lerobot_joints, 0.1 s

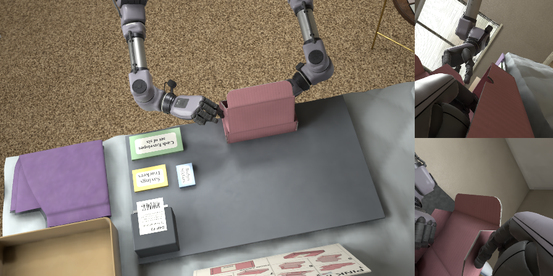R joints 2 19 74 116 -62 -104, 474 -182 819, 44 65 -62, 35 51 79, 8, tips 15 29 125, 22 60 125, 5 43 74, -11 40 66, -27 38 59. L joints 9 -9 67 63 -69 -116, 452 -21 737, 33 -48 -81, 6 87 -49, 5, tips 16 -34 123, 22 -64 126, 5 -43 74, -11 -40 66, -27 -37 60. Torso joints 595. Base. Camera 1310 -291 2216, -49 4 -87, 24 97 -9
{"right_j1.pos": 2.3, "right_j2.pos": 19.4, "right_j3.pos": 74.0, "right_j4.pos": 115.6, "right_j5.pos": -61.5, "right_j6.pos": -104.0, "right_grip.pos": 8, "right_thumb_x.pos": 15.2, "right_thumb_y.pos": 28.8, "right_thumb_z.pos": 124.8, "right_index_x.pos": 21.7, "right_index_y.pos": 60.5, "right_index_z.pos": 124.6, "right_middle_x.pos": 5.0, "right_middle_y.pos": 43.3, "right_middle_z.pos": 73.7, "right_ring_x.pos": -11.3, "right_ring_y.pos": 40.5, "right_ring_z.pos": 66.3, "right_little_x.pos": -27.1, "right_little_y.pos": 37.8, "right_little_z.pos": 59.5, "left_j1.pos": 9.4, "left_j2.pos": -9.0, "left_j3.pos": 67.1, "left_j4.pos": 63.1, "left_j5.pos": -68.8, "left_j6.pos": -116.3, "left_grip.pos": 5, "left_thumb_x.pos": 16.2, "left_thumb_y.pos": -33.8, "left_thumb_z.pos": 122.6, "left_index_x.pos": 21.9, "left_index_y.pos": -63.9, "left_index_z.pos": 126.0, "left_middle_x.pos": 5.0, "left_middle_y.pos": -43.4, "left_middle_z.pos": 73.9, "left_ring_x.pos": -11.3, "left_ring_y.pos": -39.9, "left_ring_z.pos": 65.7, "left_little_x.pos": -26.9, "left_little_y.pos": -37.0, "left_little_z.pos": 60.0, "t1.pos": 594.9, "forward.pos": 0.0, "left.pos": 0.0, "turn_left.pos": 0.0}

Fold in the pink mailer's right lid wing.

{"right_j1.pos": -0.1, "right_j2.pos": 16.5, "right_j3.pos": 71.7, "right_j4.pos": 126.2, "right_j5.pos": -58.0, "right_j6.pos": -115.0, "right_grip.pos": 12, "right_thumb_x.pos": 15.1, "right_thumb_y.pos": 28.8, "right_thumb_z.pos": 124.8, "right_index_x.pos": 22.7, "right_index_y.pos": 66.9, "right_index_z.pos": 126.6, "right_middle_x.pos": 5.0, "right_middle_y.pos": 43.3, "right_middle_z.pos": 73.8, "right_ring_x.pos": -11.5, "right_ring_y.pos": 40.4, "right_ring_z.pos": 65.5, "right_little_x.pos": -26.9, "right_little_y.pos": 37.9, "right_little_z.pos": 59.5, "left_j1.pos": 9.6, "left_j2.pos": -8.4, "left_j3.pos": 65.1, "left_j4.pos": 63.4, "left_j5.pos": -68.3, "left_j6.pos": -117.4, "left_grip.pos": 47, "left_thumb_x.pos": 19.2, "left_thumb_y.pos": 6.4, "left_thumb_z.pos": 124.2, "left_index_x.pos": 22.0, "left_index_y.pos": -63.9, "left_index_z.pos": 126.0, "left_middle_x.pos": 5.0, "left_middle_y.pos": -43.4, "left_middle_z.pos": 74.0, "left_ring_x.pos": -11.5, "left_ring_y.pos": -40.2, "left_ring_z.pos": 65.9, "left_little_x.pos": -27.3, "left_little_y.pos": -37.4, "left_little_z.pos": 59.5, "t1.pos": 593.9, "forward.pos": 0.1, "left.pos": 0.0, "turn_left.pos": 0.0}
